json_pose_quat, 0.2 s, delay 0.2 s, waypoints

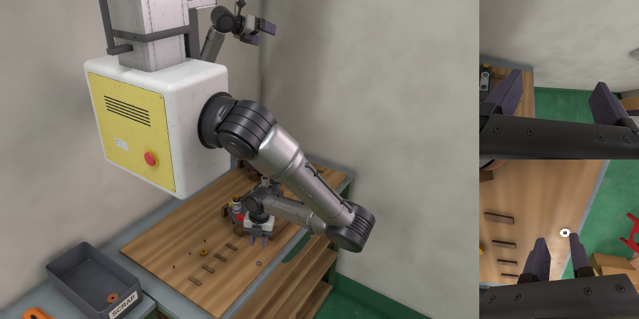R 249 -125 99, 0 0 -100, 39 -92 0, 30. L 624 128 691, 82 -42 -39, -20 -85 49, 94. Base. Camera -518 -653 972, 68 53 -51, 61 -79 -1
{"right": {"position": [0.249, -0.125, 0.099], "rotation": [0.001, -0.980, -0.201, -0.002], "gripper": 0.030}, "left": {"position": [0.624, 0.128, 0.691], "rotation": [0.275, 0.832, 0.037, 0.481], "gripper": 0.094}, "base": [0.000, 0.000, 0.000]}

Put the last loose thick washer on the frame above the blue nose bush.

{"right": {"position": [0.240, -0.140, 0.057], "rotation": [0.001, -0.986, -0.168, -0.001]}, "left": {"position": [0.624, 0.128, 0.690]}, "base": [0.000, 0.000, 0.001]}
